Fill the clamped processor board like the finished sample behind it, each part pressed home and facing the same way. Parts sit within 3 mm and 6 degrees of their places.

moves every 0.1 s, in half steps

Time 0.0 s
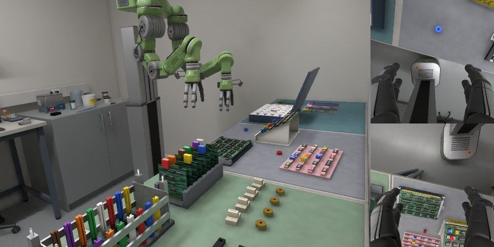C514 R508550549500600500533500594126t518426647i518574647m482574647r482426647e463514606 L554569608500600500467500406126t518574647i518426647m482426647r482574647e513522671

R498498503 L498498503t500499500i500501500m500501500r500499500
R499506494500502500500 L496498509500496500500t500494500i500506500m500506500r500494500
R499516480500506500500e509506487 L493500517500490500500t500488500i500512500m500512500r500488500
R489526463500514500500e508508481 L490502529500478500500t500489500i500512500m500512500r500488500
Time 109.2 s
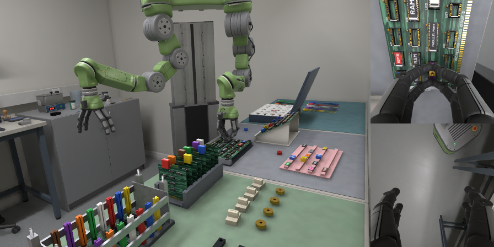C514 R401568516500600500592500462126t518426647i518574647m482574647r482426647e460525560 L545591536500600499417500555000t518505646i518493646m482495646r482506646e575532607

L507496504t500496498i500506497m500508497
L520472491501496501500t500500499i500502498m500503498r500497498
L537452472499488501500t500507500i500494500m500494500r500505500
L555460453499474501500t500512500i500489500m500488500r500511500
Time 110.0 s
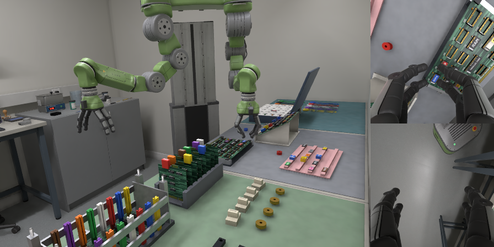C514 R401568515500600500592500462126t518426647i518574647m482574647r482426647e460525560 L565584518498600499400498502020t518518646i518482646m482482646r482518646e568532597

L576500435497402503500
L582500440499400504500
L586500448499398504500
L592498456500398506500
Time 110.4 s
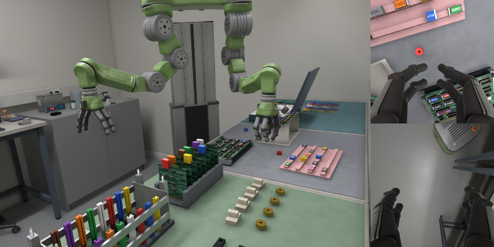C514 R401568515500600500592500462126t518426647i518574647m482574647r482426647e460525560 L582584506496600496424494435020t518518646i518482646m482482646r482518646e569535584

L599498463499398507500
L605498472500398506500
L606498481501400507500
L609496490501400507500
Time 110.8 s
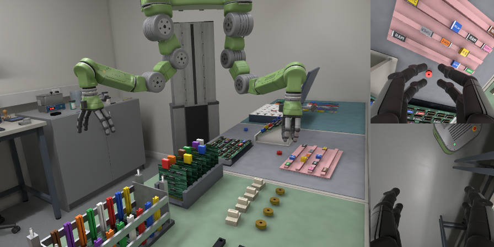C514 R401568515500600500592500462126t518426647i518574647m482574647r482426647e460525560 L604584500493600493488492401020t518518646i518482646m482482646r482518646e575536574

L612498496503398508500
L613498500503400508500
L615502501503404508500
L602516503503416508500
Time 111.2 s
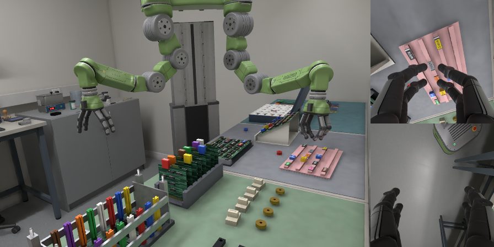C514 R401568515500600500592500462126t518426647i518574647m482574647r482426647e460525560 L628584500492599490556496417020t518518646i518482646m482482646r482518646e585535567

L582532503503432508500
L548538503501454504500
L521532501501472501500
L503518500500486500500
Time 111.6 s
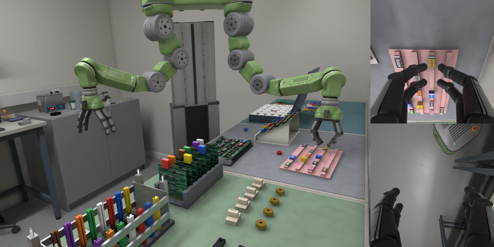C514 R401568515500600500592500462126t518426647i518574647m482574647r482426647e460525560 L637591500491599489578501438020t518518646i518482646m482482646r482518646e591536564

L497506500
hold
hold
hold
hold
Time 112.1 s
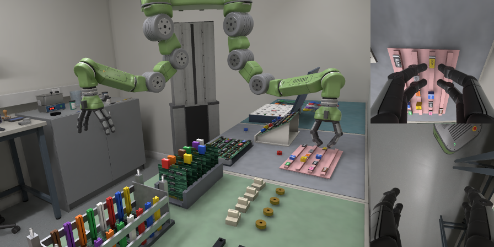C514 R401568515500600500592500462126t518426647i518574647m482574647r482426647e460525560 L637592500491599489579500439020t518518646i518482646m482482646r482518646e591536564

hold
hold
hold
hold
hold
L500498503
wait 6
L497512503
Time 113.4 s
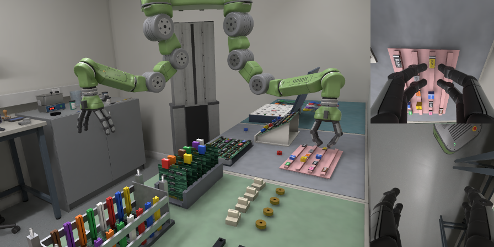C514 R401568515500600500592500462126t518426647i518574647m482574647r482426647e460525560 L637592500491599489579500439020t518518646i518482646m482482646r482518646e591536564

L497526503
L499528501
L500520500
L499512501
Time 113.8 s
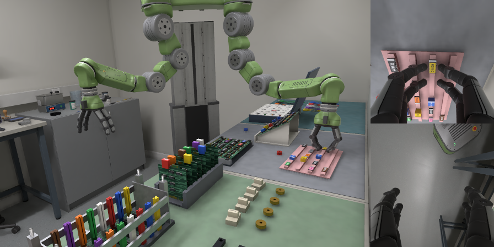C514 R401568515500600500592500462126t518426647i518574647m482574647r482426647e460525560 L637597500491599489579500439020t518518646i518482646m482482646r482518646e591537564

L499508501t500498500i500502500m500502500r500498500
Lt500496500i500504500m500505500r500495500
hold
Lt500496500
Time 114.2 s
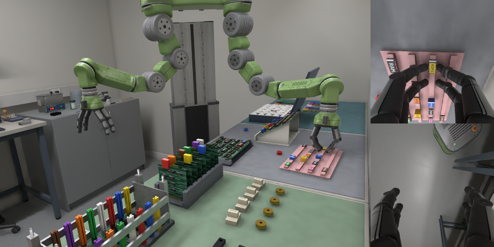C514 R401568515500600500592500462126t518426647i518574647m482574647r482426647e460525560 L637597500492599489579500439014t518515646i518485646m482486646r482514646e591537564

L500504503t500497499i500504499m500504498r500495498
Lt500496499i500506498m500506498r500494498
L499500504i500507498m500506498
L499482504
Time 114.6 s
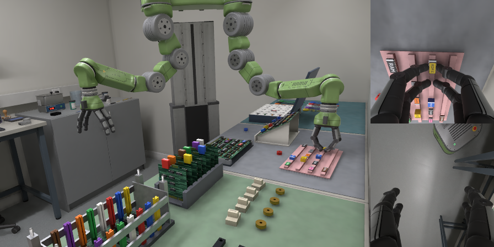C514 R401568515500600500592500462126t518426647i518574647m482574647r482426647e460525560 L636597500491599489579500439012t518514646i518486646m482491645r482509645e591537564

L494460503500500500500t500496499
L475434503i500504499
L443426506m500499500
L407448509500498500500i500505499
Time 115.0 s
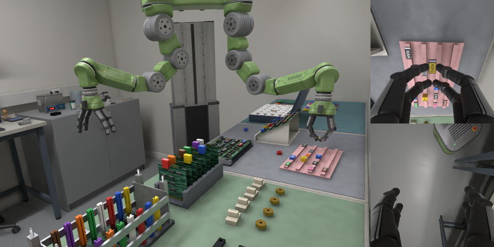C514 R401568515500600500592500462126t518426647i518574647m482574647r482426647e460525560 L629584500492599488579499439012t518514646i518486646m482492644r482508645e587536566

L380478510i500506498m500501500r500499500
L367494511501498501500t500495499i500507498r500498500
L366498510501498501500
L366500510500496503500
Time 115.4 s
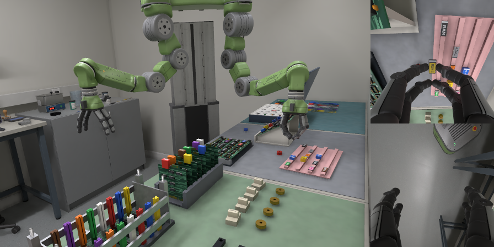C514 R401568515500600500592500462126t518426647i518574647m482574647r482426647e460525560 L602583502493599489580499440012t518514647i518486646m482492644r482507645e575539575

L368502510500496503500t500496498i500506498r500500499
L367502511t500497498i500505498m500499500r500501500
L367502511500498503500t500498499i500504499m500498501r500502501
L367500511500496503500i500503499m500497501r500503501
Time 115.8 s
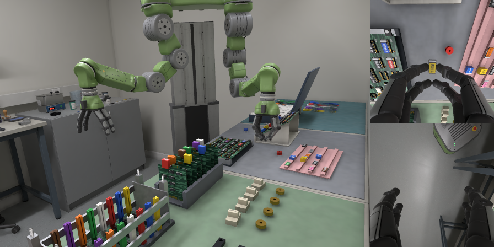C514 R401568515500600500592500462126t518426647i518574647m482574647r482426647e460525560 L574583504493599489582499442012t518514647i518486647m482491645r482508645e569541584

L367500511t500496499i500506498m500501500r500499500
L373506511500498503500t500495498r500498499
L385514510500498503500i500507498m500503499
L419524507500498503500i500506498m500501500r500499500
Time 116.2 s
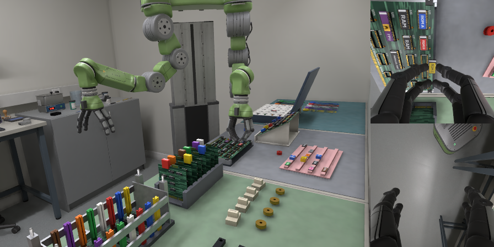C514 R401568515500600500592500462126t518426647i518574647m482574647r482426647e460525560 L549585505493599489583499444012t518513646i518486647m482492645r482508645e567543586

L456528504500498503500t500497499i500505498m500499500r500501500
L482522504
Li500504499m500498501r500502501
hold
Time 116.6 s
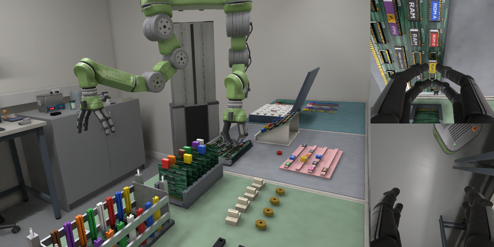C514 R401568515500600500592500462126t518426647i518574647m482574647r482426647e460525560 L545589506493599489583500445012t518514647i518486647m482491645r482509645e567544586

Lt500496499i500506498m500501500r500499500
Li500506498r500499500
Lt500497499i500505498m500500499
Lt500498499i500504499m500499500r500501500
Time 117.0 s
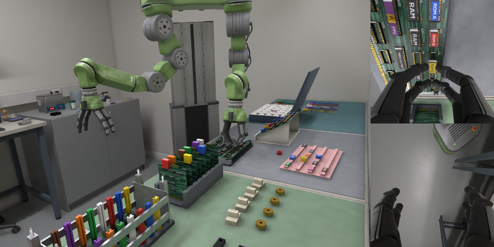C514 R401568515500600500592500462126t518426647i518574647m482574647r482426647e460525560 L545589506492599489583500444012t518514647i518486647m482492645r482508645e567544586

Lm500498501r500502500
Li500503499m500498501
hold
hold
Lt500497499i500505498m500501499r500499500
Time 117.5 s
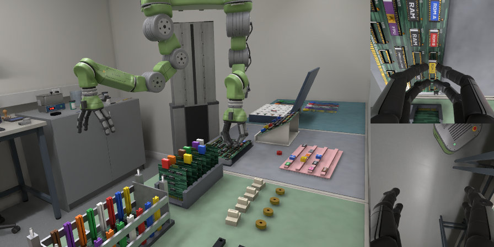C514 R401568515500600500592500462126t518426647i518574647m482574647r482426647e460525560 L545589506492599489583500444012t518514647i518485647m482490646r482510645e567544586

Lt500496499i500506498m500502499r500498500
L504500501m500503499
Li500506498
Lm500501500
